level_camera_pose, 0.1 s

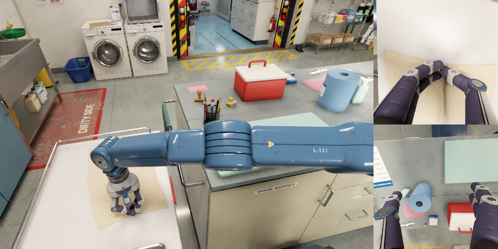R 742 253 856, 0 100 0, -98 0 -21, 126, tips 0 -75 146, 12 74 147, -12 74 147. L -189 625 395, 11 99 -8, -92 8 -39, 0, tips 0 17 143, 12 5 144, -12 5 144. Camera 676, -2 59 80, 100 3 0
R686563464500600500402500479126t500500500i500500500m500500500 L453656349511599492408508461000t500500500i500500500m500500500

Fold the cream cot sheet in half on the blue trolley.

R685563464500600500402500479126 L452654348507598483408500461000t500491497i500505497m500507497
